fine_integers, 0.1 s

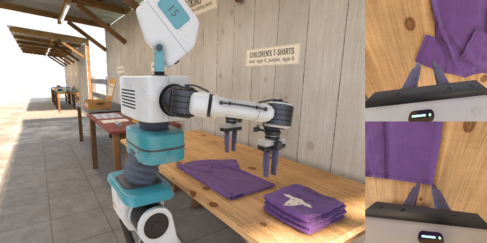R 522 -213 68, 0 0 -100, 100 0 0, 40. L 594 149 77, -1 -1 -100, -100 0 1, 40. Base. Camera -371 -959 506, 49 85 -18, 87 -50 0
52168,-21260,6828,-22156,-22219,37,3983,59421,14850,7678,22101,-22161,-6,3965,0,0,0

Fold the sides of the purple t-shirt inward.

53375,-21249,5128,-22192,-22253,-36,3983,61663,14394,5478,22176,-22219,99,3965,15,-3,0
